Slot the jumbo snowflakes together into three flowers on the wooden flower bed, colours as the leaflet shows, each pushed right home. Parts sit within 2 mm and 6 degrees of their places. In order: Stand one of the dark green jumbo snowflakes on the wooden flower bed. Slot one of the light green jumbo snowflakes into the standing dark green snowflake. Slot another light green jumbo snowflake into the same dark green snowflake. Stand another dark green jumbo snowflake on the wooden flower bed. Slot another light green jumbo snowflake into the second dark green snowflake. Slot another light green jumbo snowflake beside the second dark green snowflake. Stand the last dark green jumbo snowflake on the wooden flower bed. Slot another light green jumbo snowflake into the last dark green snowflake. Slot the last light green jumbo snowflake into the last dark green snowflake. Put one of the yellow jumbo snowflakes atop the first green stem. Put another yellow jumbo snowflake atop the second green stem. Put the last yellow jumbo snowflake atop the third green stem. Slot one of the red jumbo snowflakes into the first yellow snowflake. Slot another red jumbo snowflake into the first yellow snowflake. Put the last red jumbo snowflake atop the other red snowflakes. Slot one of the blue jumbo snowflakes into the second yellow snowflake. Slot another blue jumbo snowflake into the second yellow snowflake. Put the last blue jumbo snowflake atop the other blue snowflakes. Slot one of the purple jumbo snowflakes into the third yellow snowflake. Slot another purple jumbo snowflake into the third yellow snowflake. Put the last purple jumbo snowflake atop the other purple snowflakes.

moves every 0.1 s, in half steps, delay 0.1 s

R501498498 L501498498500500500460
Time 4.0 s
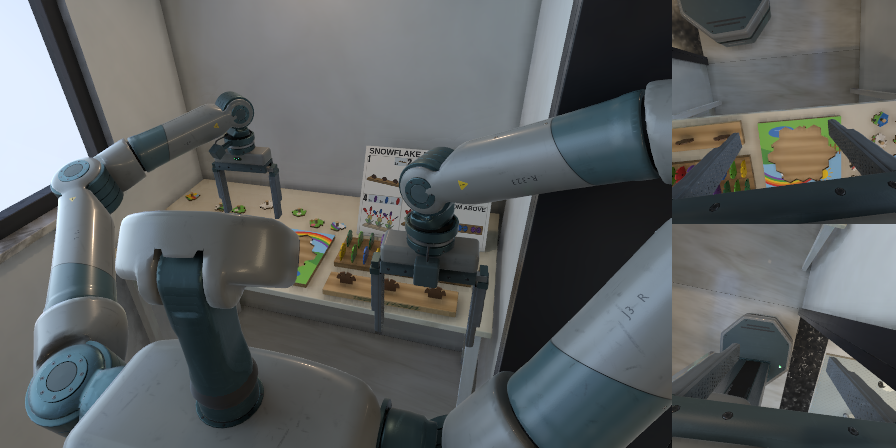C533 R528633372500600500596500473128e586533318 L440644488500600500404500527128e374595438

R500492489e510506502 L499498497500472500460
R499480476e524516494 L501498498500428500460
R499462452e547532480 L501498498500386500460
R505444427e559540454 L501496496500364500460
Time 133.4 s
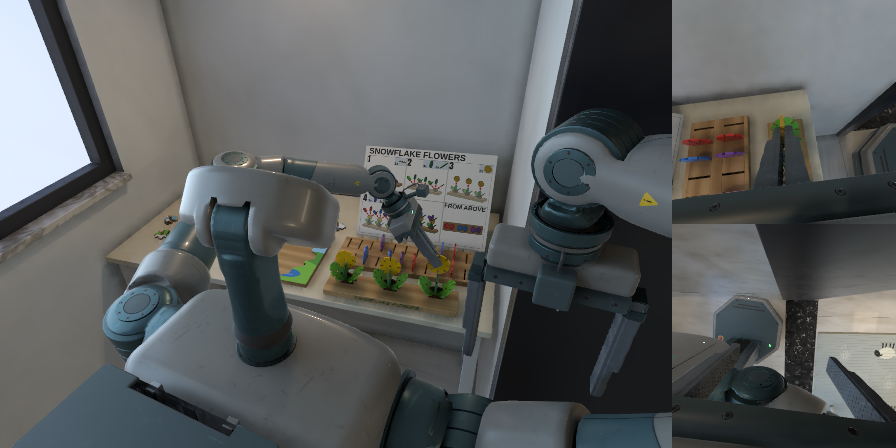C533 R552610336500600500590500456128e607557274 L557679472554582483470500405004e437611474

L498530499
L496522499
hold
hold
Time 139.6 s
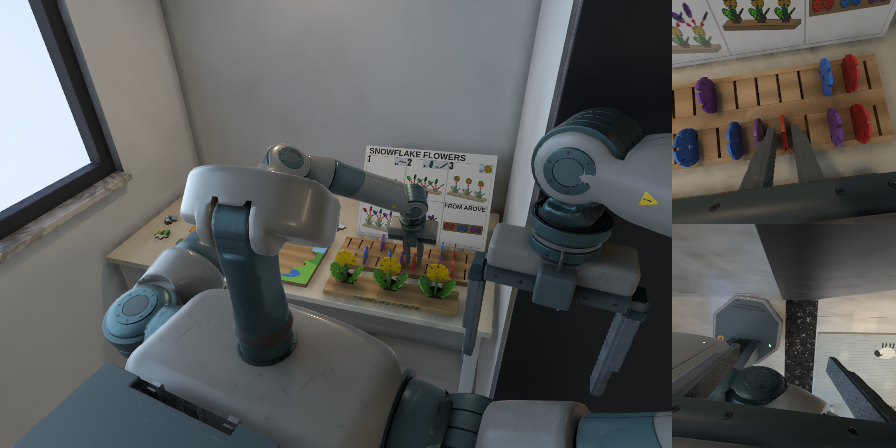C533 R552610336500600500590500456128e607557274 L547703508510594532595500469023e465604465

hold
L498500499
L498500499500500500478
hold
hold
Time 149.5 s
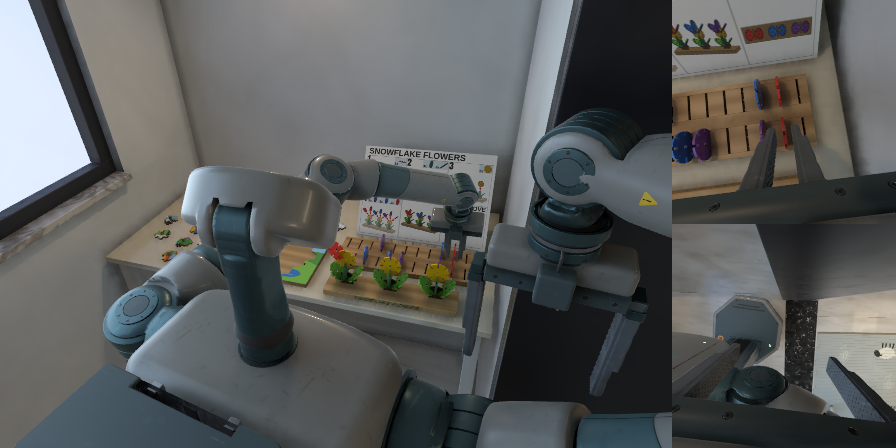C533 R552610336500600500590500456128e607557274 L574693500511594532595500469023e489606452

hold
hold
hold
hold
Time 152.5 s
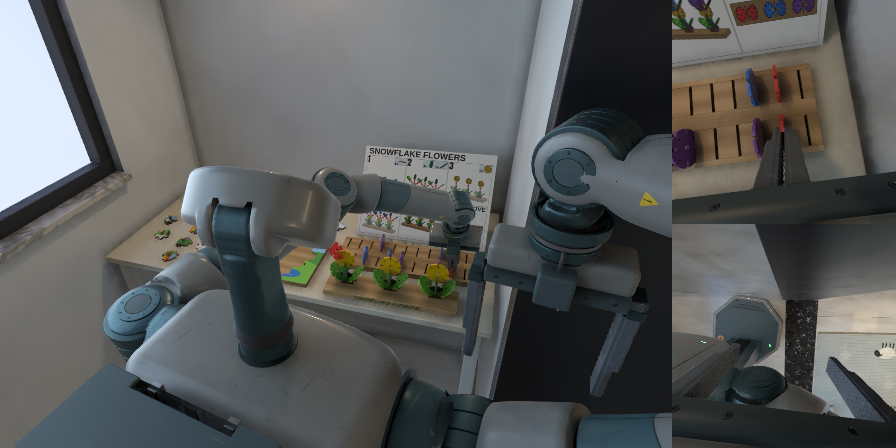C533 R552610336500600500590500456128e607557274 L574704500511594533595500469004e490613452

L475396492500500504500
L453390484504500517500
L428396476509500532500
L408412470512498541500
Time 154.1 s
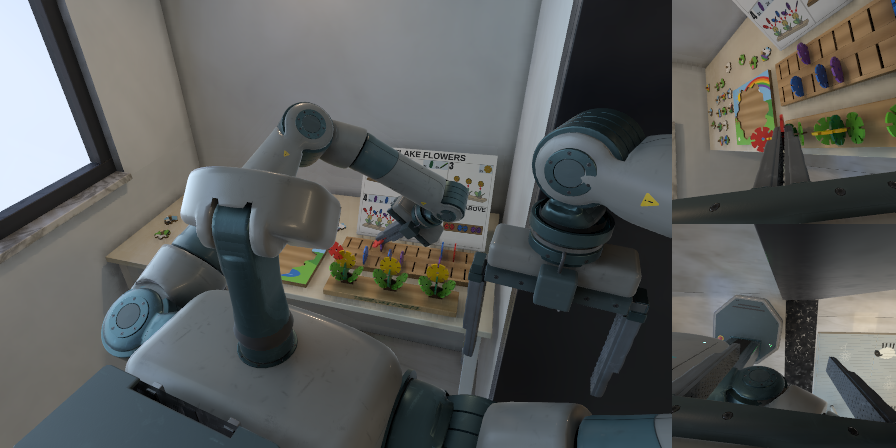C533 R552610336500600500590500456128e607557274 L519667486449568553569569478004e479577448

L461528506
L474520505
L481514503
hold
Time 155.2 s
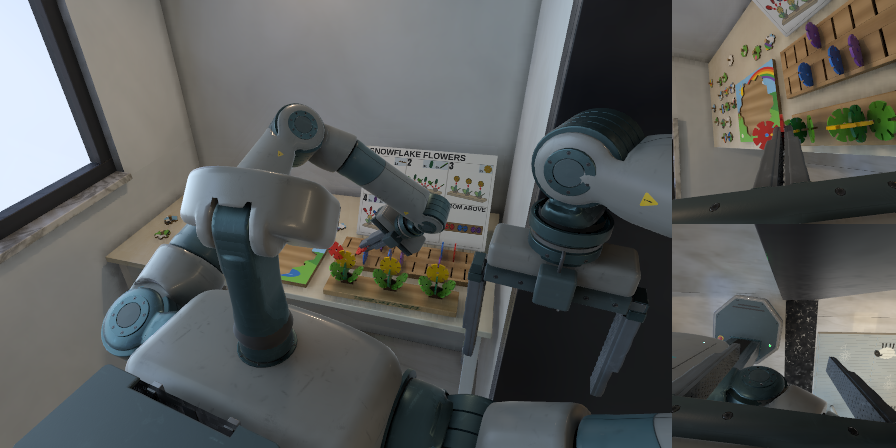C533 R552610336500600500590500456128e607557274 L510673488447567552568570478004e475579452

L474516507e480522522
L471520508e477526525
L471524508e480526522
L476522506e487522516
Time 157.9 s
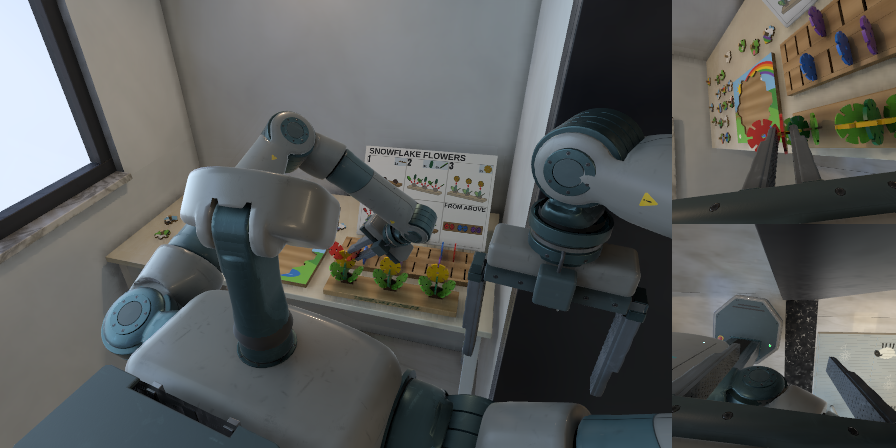C533 R552610336500600500590500456128e607557274 L503679490447566553567571478013e470584457

hold
L500496500
L503494499
L517478494
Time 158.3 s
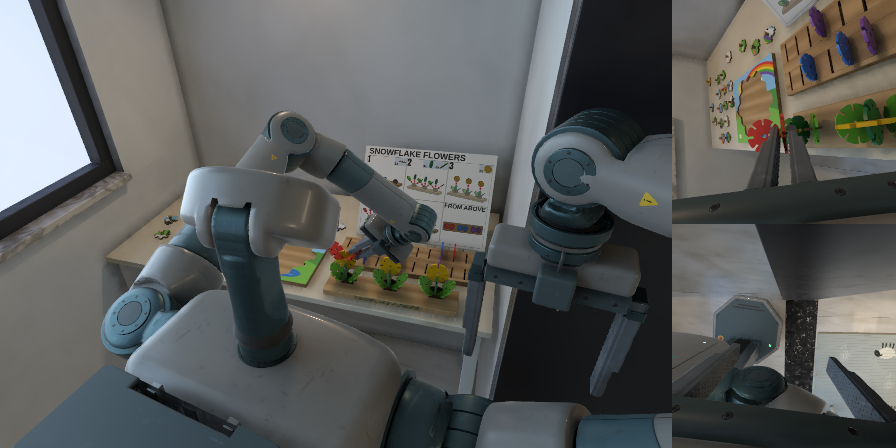C533 R552610336500600500590500456128e607557274 L503679490447566553567571478013e470584457

L537458489
L568438490500500496500
L594430496500502489500
L616440511499504476500
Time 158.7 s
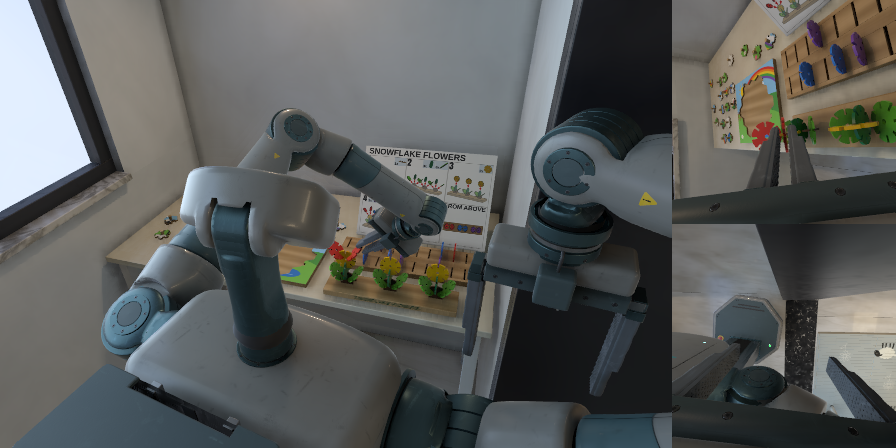C533 R552610336500600500590500456128e607557274 L510673488448567553568570478013e473582455

L629456527499504463500
L635474540501506455500
L638490548502506451510
L637506552501508449500
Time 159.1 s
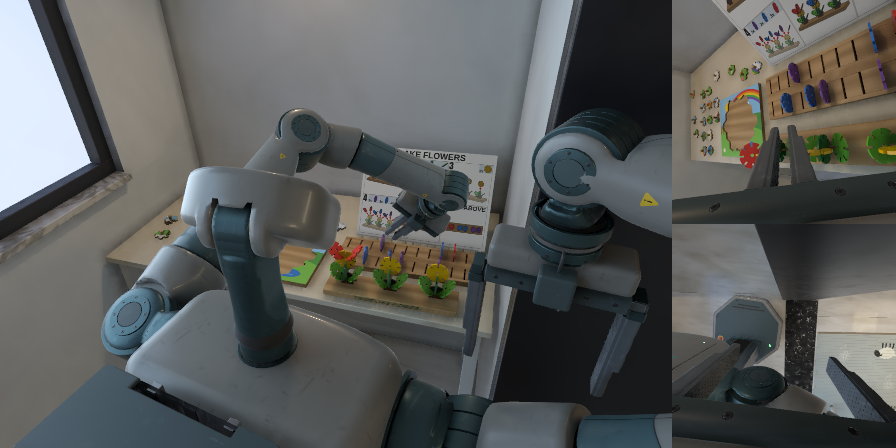C533 R552610336500600500590500456128e607557274 L531666493462576553579556476014e477581452

L637518556501508449500
L634530557502508447500
L633542557502508447500
L626554556503506448500e526570506
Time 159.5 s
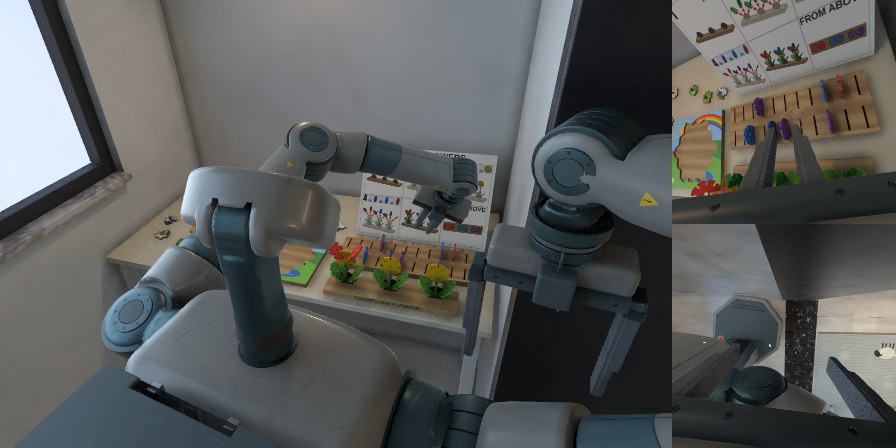C533 R552610336500600500590500456128e607557274 L553669501486583554591533474023e481588452

L618566555503506449500
L604580552503506454500
L587590547503506460500
L560588539502506473500
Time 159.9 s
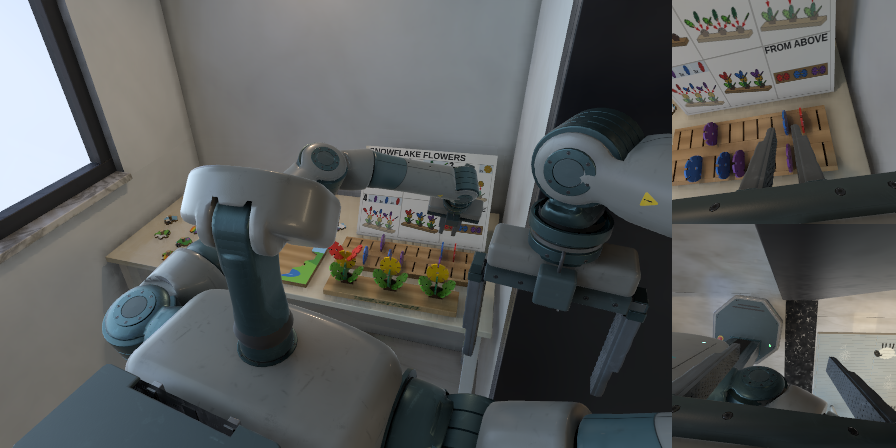C533 R552610336500600500590500456128e607557274 L572680510509583554595509471023e485600453

L536576529
L517554517
L505534509
L500516504
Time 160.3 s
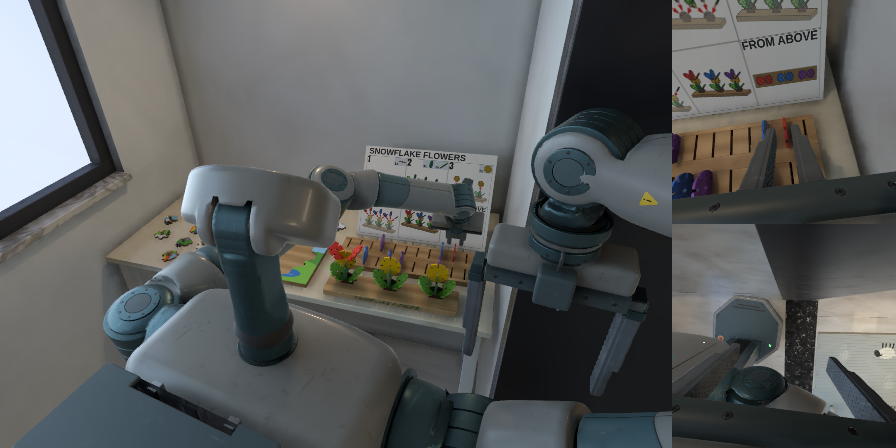C533 R552610336500600500590500456128e607557274 L579692515517582554595501470023e489612452

L497506501501500498500
hold
hold
hold
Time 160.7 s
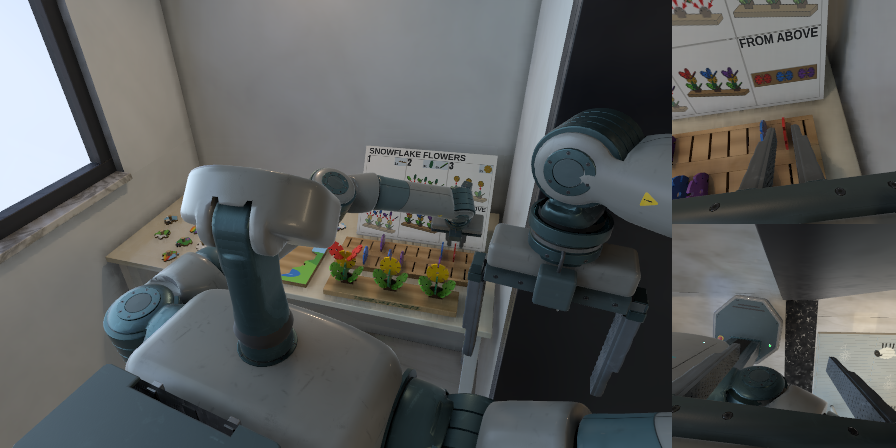C533 R552610336500600500590500456128e607557274 L579693515517582555595500469023e489614452

L499520504
L501540509
L501556513
L503554514
L501542509
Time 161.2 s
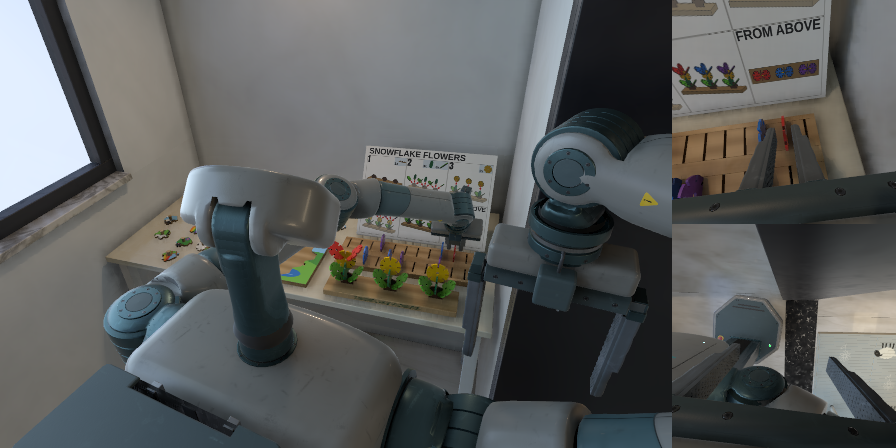C533 R552610336500600500590500456128e607557274 L579698516517582555595500470023e490618451

L500524504
L497510503
hold
hold
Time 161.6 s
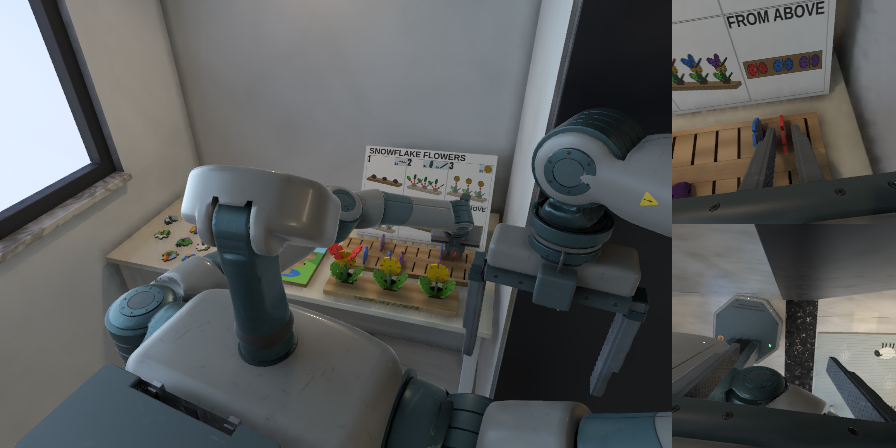C533 R552610336500600500590500456128e607557274 L580704518517582555595500470023e492624450

L496498499500500500478
hold
hold
hold
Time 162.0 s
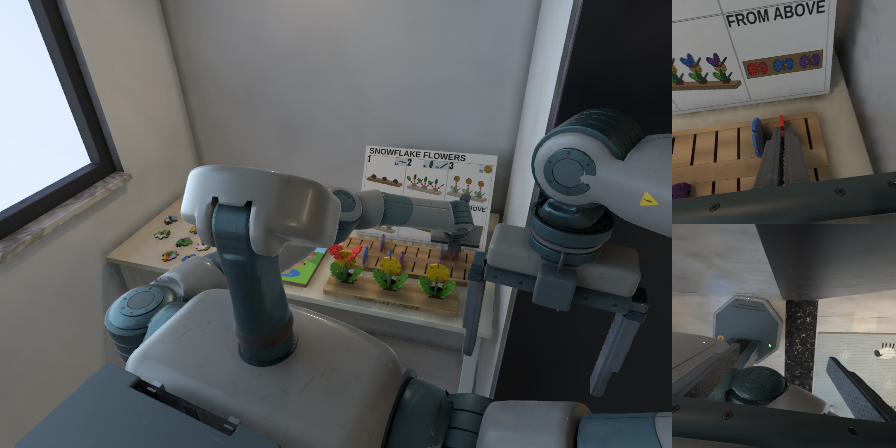C533 R552610336500600500590500456128e607557274 L580704518517582555595500469004e492624450

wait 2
L498478499
L496456499
L484424496
L468404489
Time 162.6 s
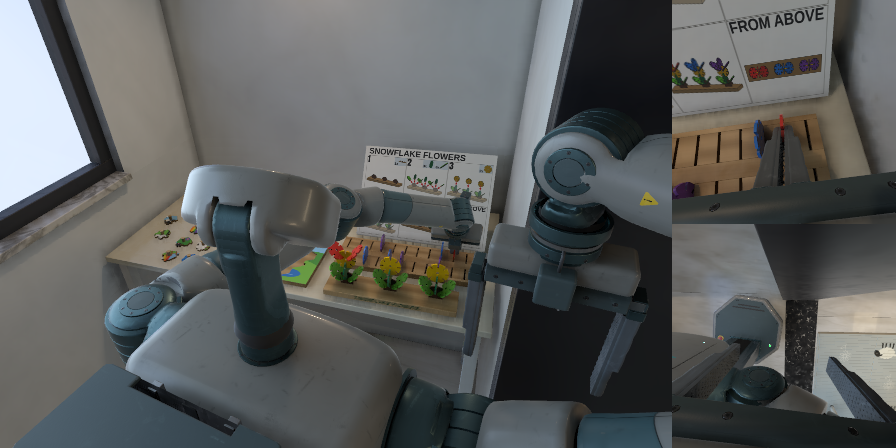C533 R552610336500600500590500456128e607557274 L580701518517582555595500469004e492622450

L439400480
L412408472e406388549
L391420466e391388547
L380428461
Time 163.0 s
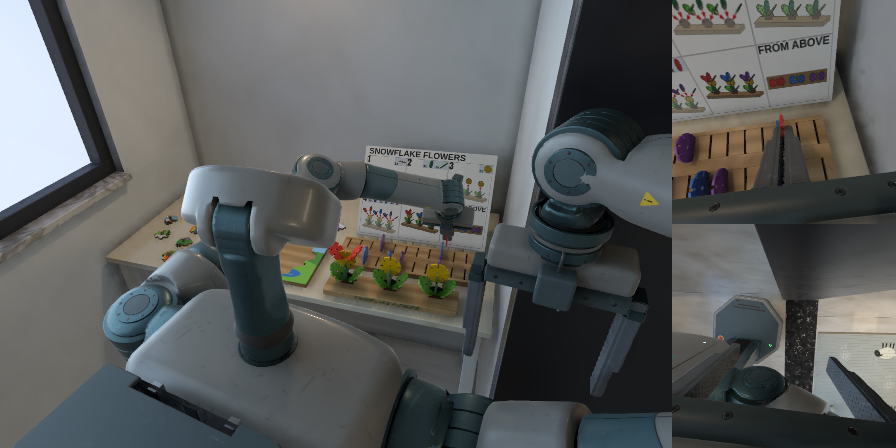C533 R552610336500600500590500456128e607557274 L571686515518581556595500469004e482607457

L377434458
L374438459
L374440459
L374440459
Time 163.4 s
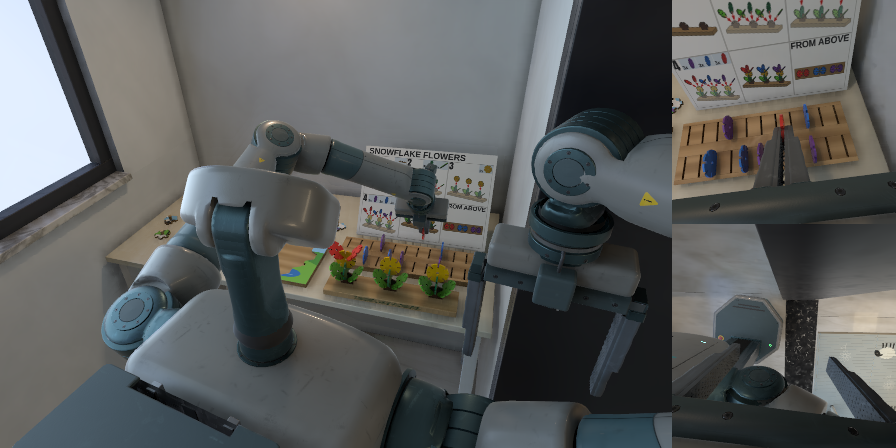C533 R552610336500600500590500456128e607557274 L552675509518581555595500469004e463591463

L374442459e386432507
L374442459e384436499
L372446458e384442495
L372448458e378450493
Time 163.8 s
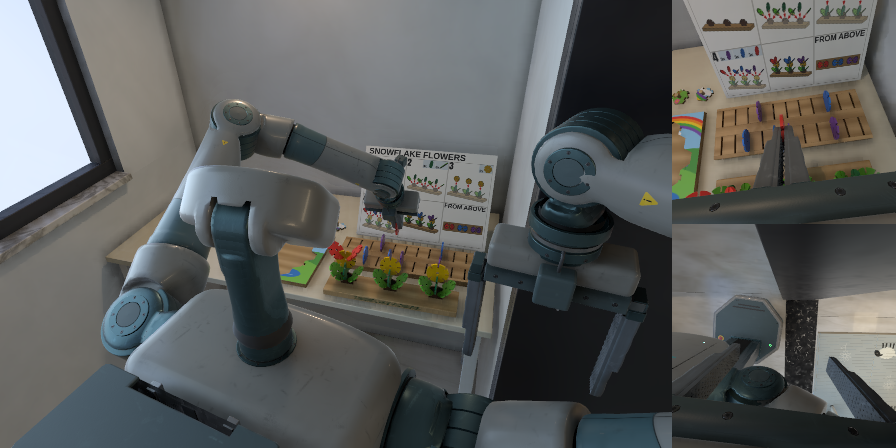C533 R552610336500600500590500456128e607557274 L532666503518581555595500469004e443579465

L371452458e377458490
L371458458e378466487
L372476458e378478487
L378494461e389492488
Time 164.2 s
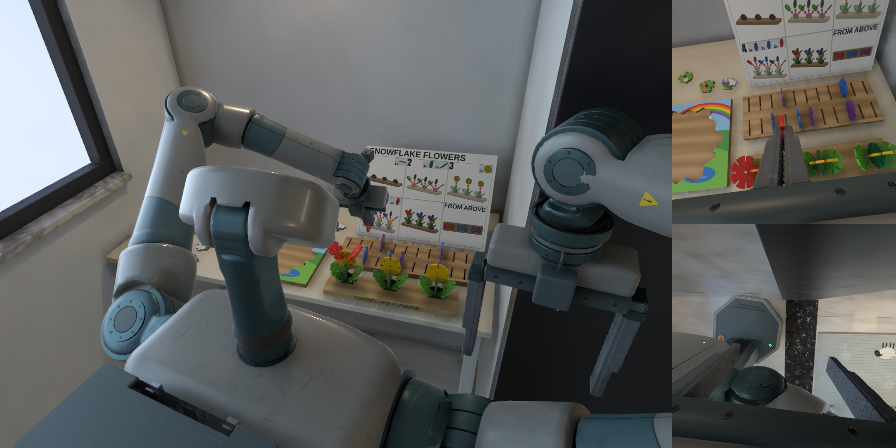C533 R552610336500600500590500456128e607558274 L512658496518581555595500469004e423572463

L406522472e422510497
L439542480e457522507
L471548491e487526512
L489542496e504524512
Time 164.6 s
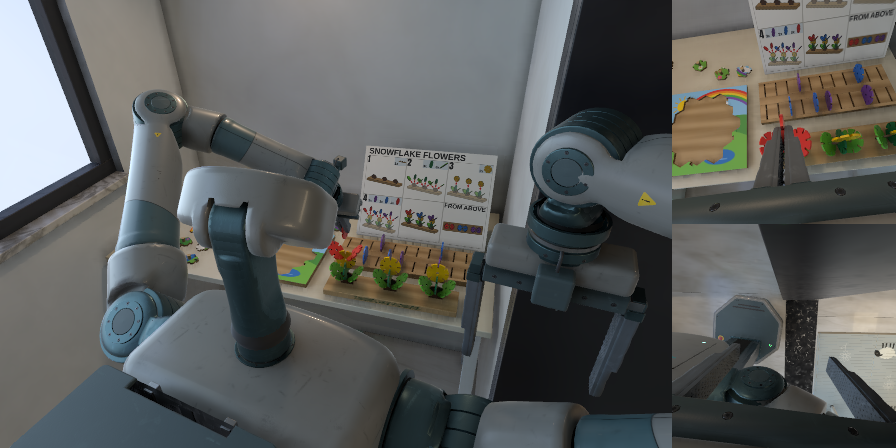C533 R552610336500600500590500456128e607558274 L498662492518582555595500469004e409572462

L497530497e505518510
L497518497e504512506
L497510497e505508504
hold
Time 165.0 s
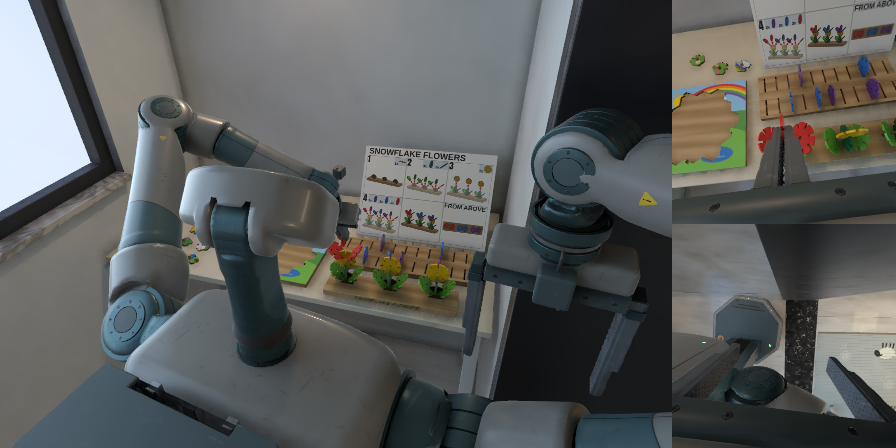C533 R552610336500600500590500456128e607558274 L497667492517582555595500469004e409575464

hold
hold
hold
L500508500
L500518500
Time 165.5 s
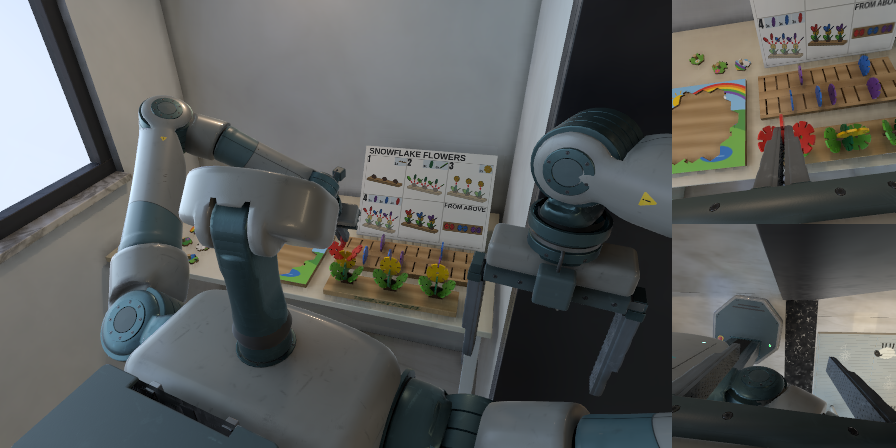C533 R552610336500600500590500456128e607558274 L497667491517582555595500469004e409575464

L500528500
L500532500e504536517
L499532497e499544519
L499532497e495546519
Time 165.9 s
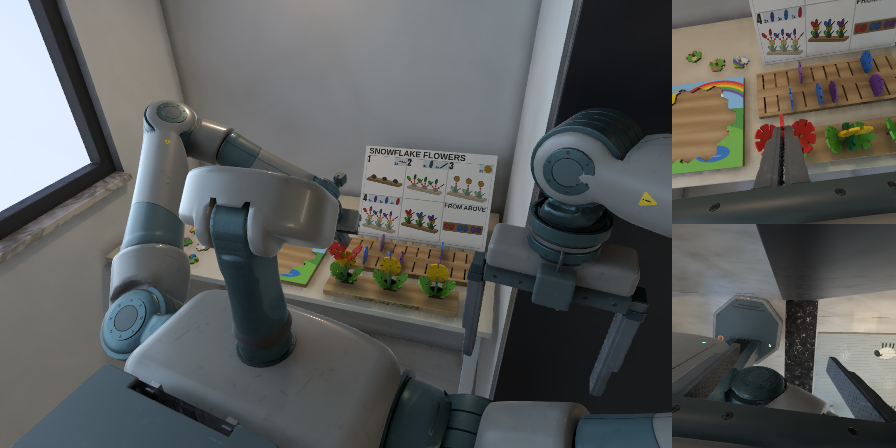C533 R552610336500600500590500456128e607557274 L497672492517582555595500469004e410578465

L496522499
hold
hold
hold
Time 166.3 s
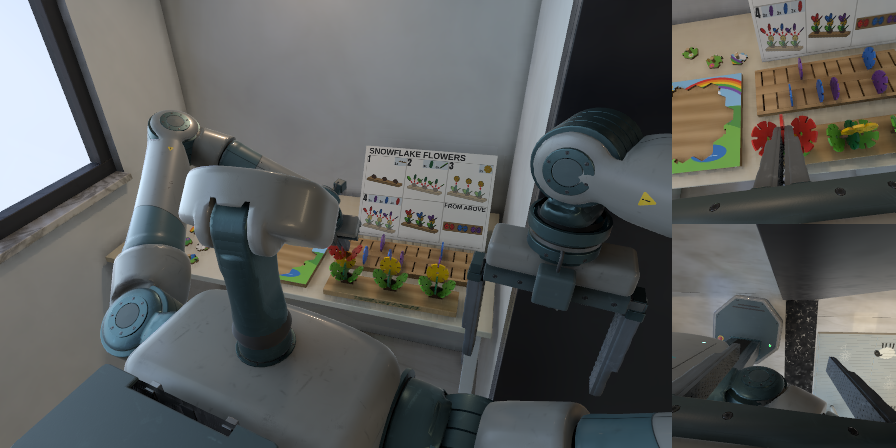C533 R552610336500600500590500456128e607558274 L497675492517582555595500469004e410584467

hold
L498508499
L498514499
L498516499
hold
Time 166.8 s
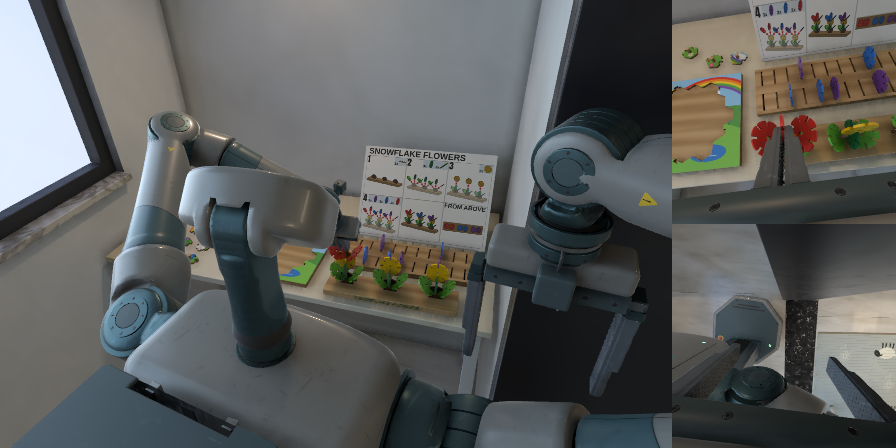C533 R552610336500600500590500456128e607557274 L497676492518582555595500469004e410584468

hold
hold
L498502499
L498498499498500499514
L498498499498500499509
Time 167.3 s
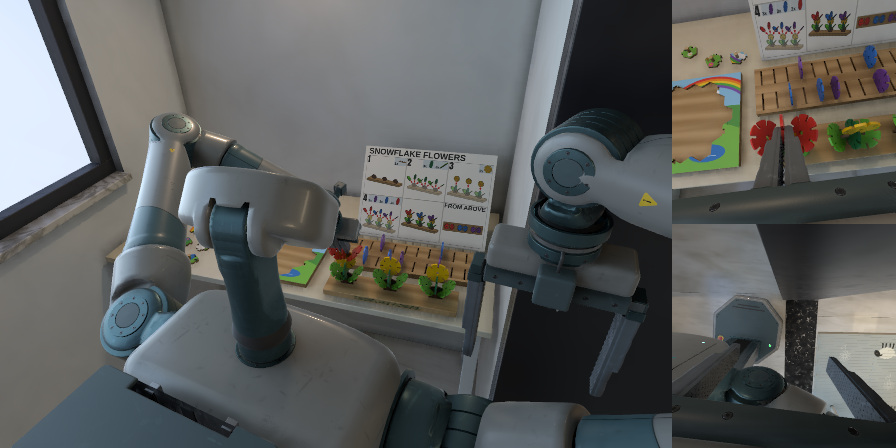C533 R552610336500600500590500456128e607557274 L497677492518582555595500469004e410585468

hold
hold
hold
L499496497
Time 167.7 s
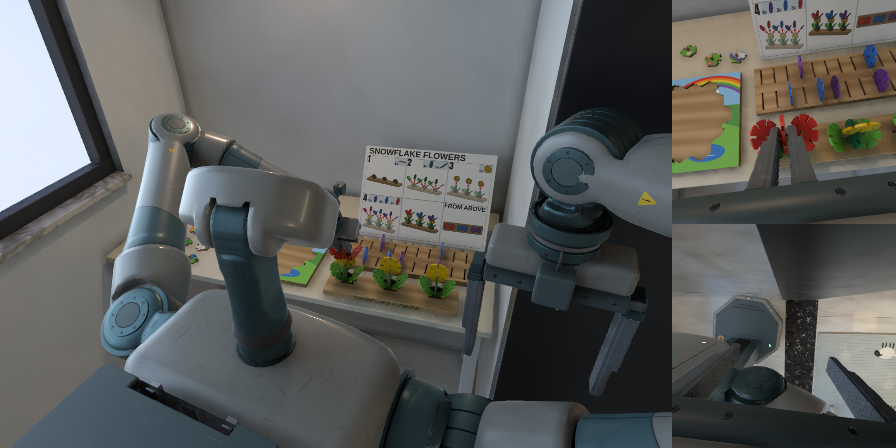C533 R552610336500600500590500456128e607558274 L497677492518582554595500469013e410585468

L498492499
L498472499
L498446499
L501412498e485446477
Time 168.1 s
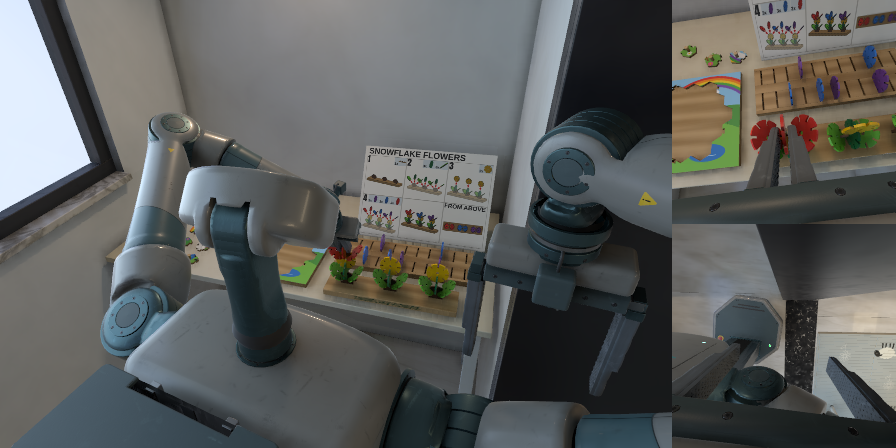C533 R552610336500600500590500456128e607557274 L497676492518582554595500469013e409585468

L507392503e490434470
L531400514
L555430528
L579484540
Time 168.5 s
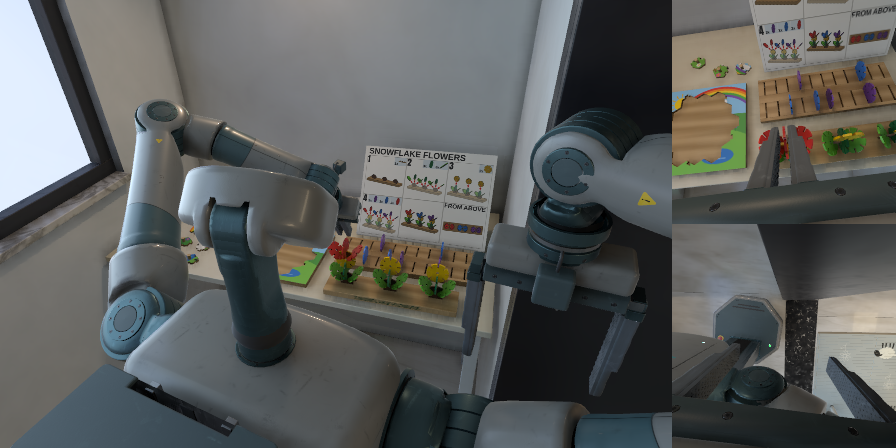C533 R552610336500600500590500456128e607557274 L499661492518582555595500469013e407576464

L589532546500500500510
L589568548e602546525
L585586546e600556524
L577596543
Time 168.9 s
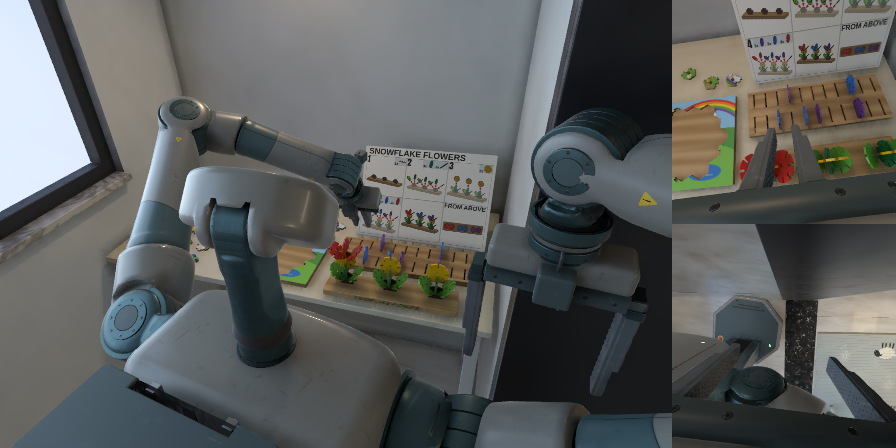C533 R552610336500600500590500456128e607557274 L512662499517582554595500470023e420578466

L572602541
L559606541
L548604536e567578516
L529590529
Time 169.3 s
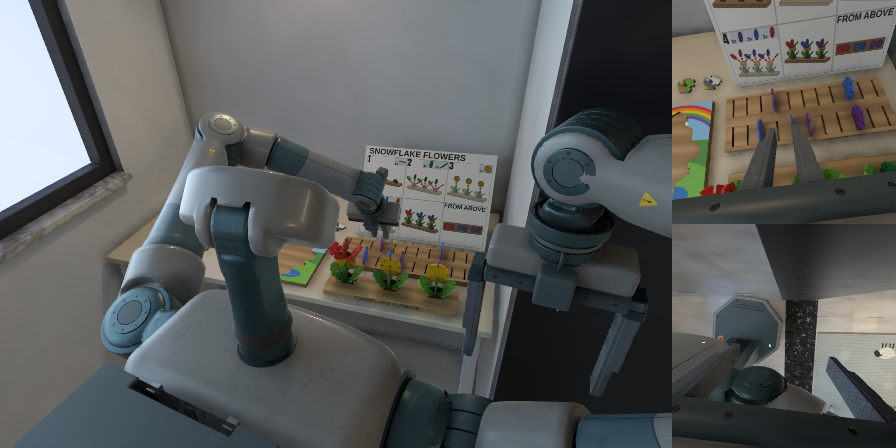C533 R552610336500600500590500456128e607557274 L524678507517582554595500470023e434588469

L518570520
L506548513
L502530507
hold
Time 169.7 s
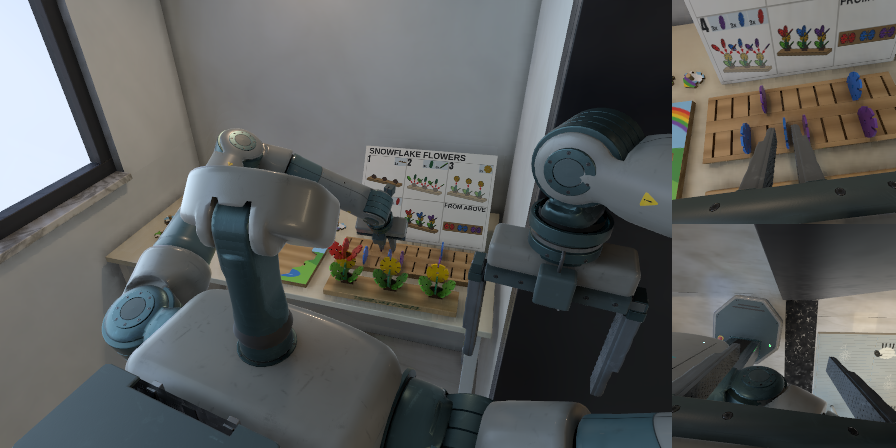C533 R552610336500600500590500456128e607557274 L529691511517582554595500470023e441597471

hold
hold
hold
L499520504
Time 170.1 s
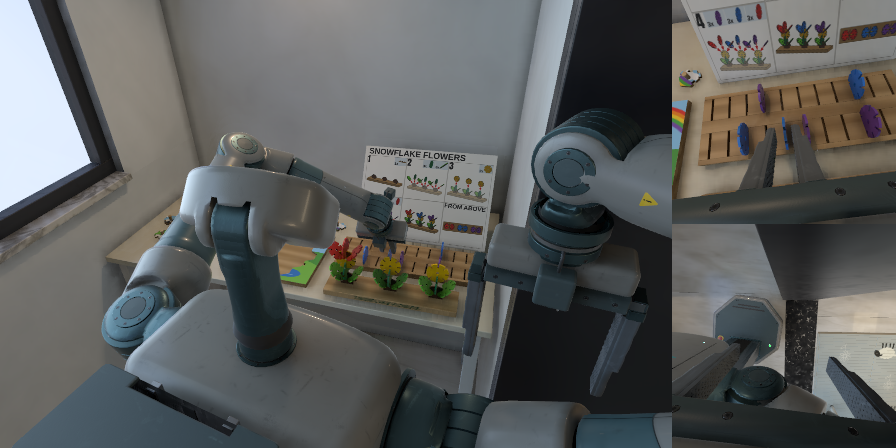C533 R552610336500600500590500456128e607558274 L529693511518582554595500469023e441599471

L501540509
L503556514
L503556514e520542504
L503542510
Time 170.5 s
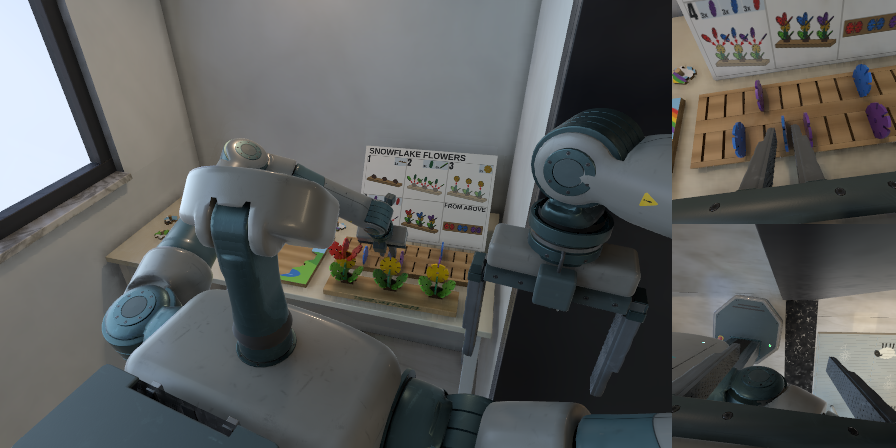C533 R552610336500600500590500456128e607558274 L529699513518582554595500469023e442603472

L500526504
hold
hold
hold
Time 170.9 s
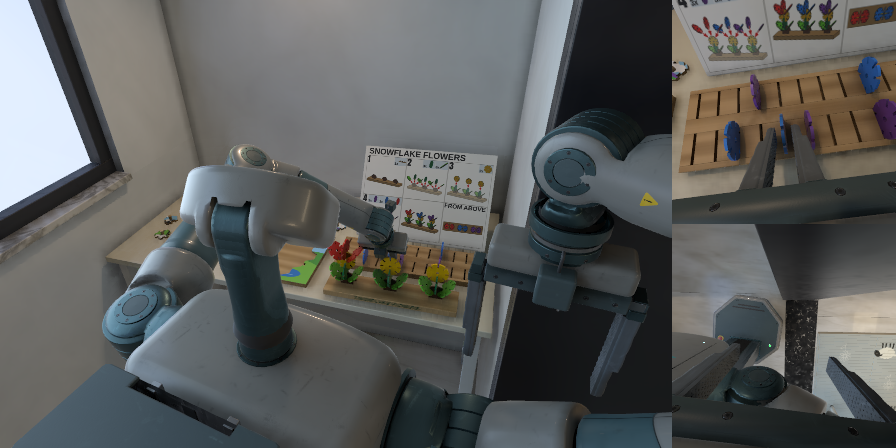C533 R552610336500600500590500456128e607557274 L530704514518582554595500469023e444607472

L497498501500500500478
hold
hold
hold
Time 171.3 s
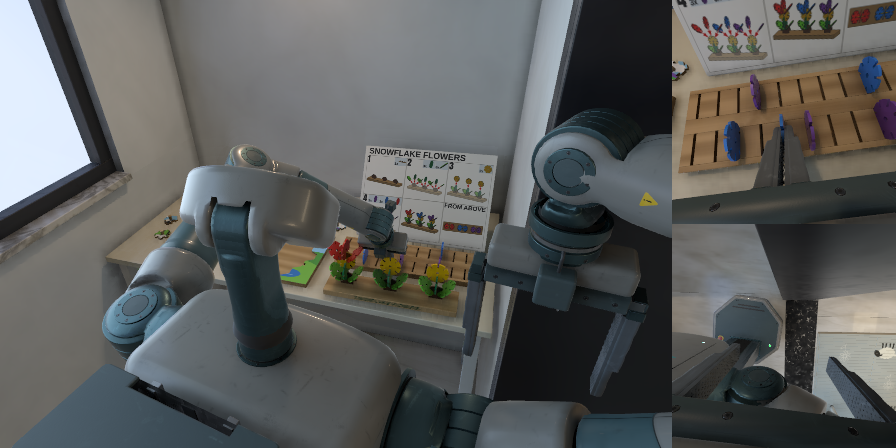C533 R552610336500600500590500456128e607557274 L530704514518582554595500469004e444607472

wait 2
L496476499
L496452499
L491418494500500494500e471452497
L485396488496500488500e448438497
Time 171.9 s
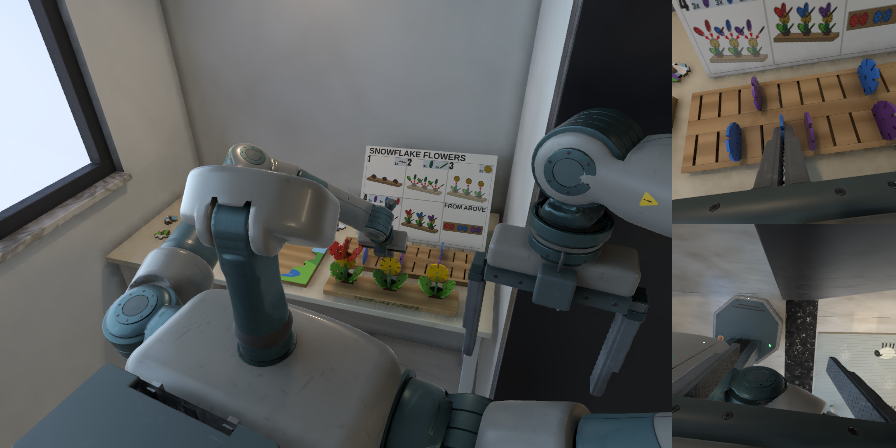C533 R552610336500600500590500456128e607557274 L530702514518582554595500469004e443605472

L475392477492500476500e412444500
L463402468489500463500e379462502
L452418459485500456500
L445426455483500450500
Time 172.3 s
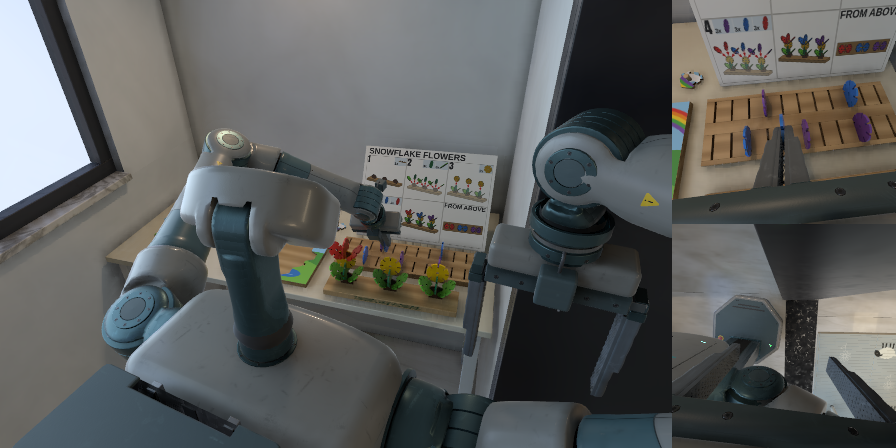C533 R552610336500600500590500456128e607558274 L527686511526581552595489470004e431596472

L441432449483500450500
L440434446483502450500
L439438442485502451500e341534474
L441444438483502450500e348542466
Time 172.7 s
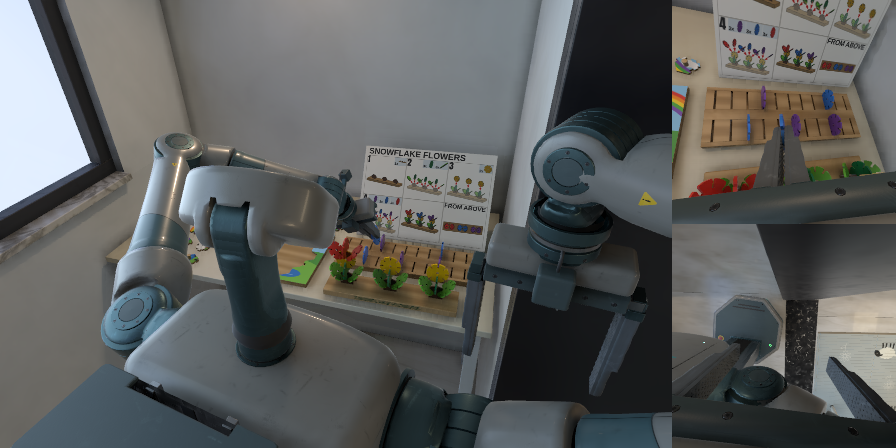C533 R552610336500600500590500456128e607558274 L518674504548575545588461472004e405598471

L448454430483500450500e362554463
L460468426484500453500e383568465
L489496435489500463500e430568481
L516520448494502476500
